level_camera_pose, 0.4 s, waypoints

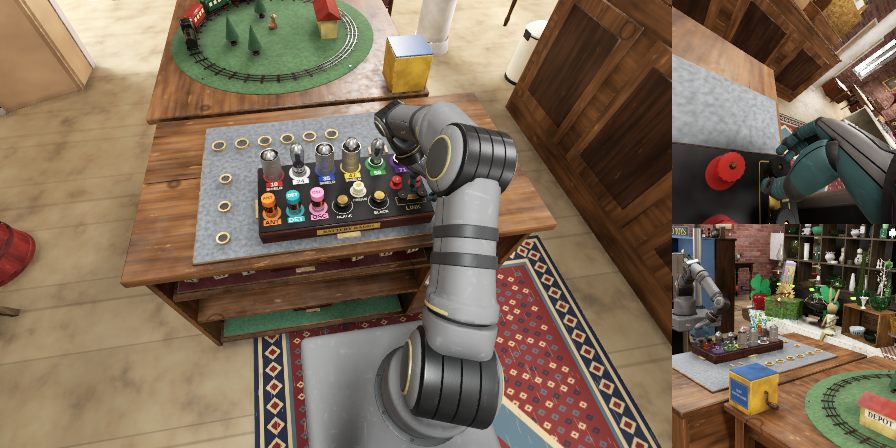R 218 638 525, 0 100 0, 88 0 -48, 32, tips 12 16 105, 18 61 105, 3 62 105. Base. Head -9 56. Camera 725, 0 83 56, 100 0 0
R554659381500600500588500452032t500500500i500500500m500500500 B500500500 E500500

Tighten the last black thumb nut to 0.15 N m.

R554659381500600501591500541033m500499500
